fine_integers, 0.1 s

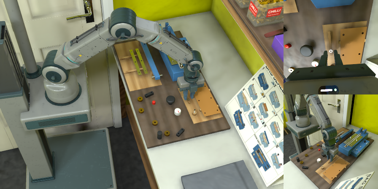R 619 -105 52, 0 0 -100, 100 10 0, 22. Camera 217 -1179 1383, 11 64 -76, 98 -17 0
61908,-10500,5212,-21093,-23277,79,2182

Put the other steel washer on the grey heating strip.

61892,-10419,4890,-21097,-23280,80,2182
